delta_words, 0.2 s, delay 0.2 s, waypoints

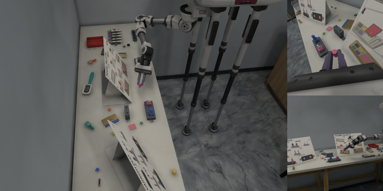R -10 1156 1170, -22 59 -78, -96 1 27, 16. Base. Camera 1271, 1 74 68, 100 -1 0

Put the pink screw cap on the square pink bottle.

R right 26 down 7 near 54 ccw 4 close 16 B500500500
